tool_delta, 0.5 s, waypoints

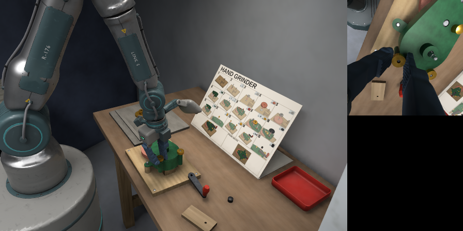R -34 648 765, 11 99 10, 72 -14 68, 23. Base. Camera 759, 0 54 84, 100 -1 0

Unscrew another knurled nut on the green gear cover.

R509494499500516384487 B500500500
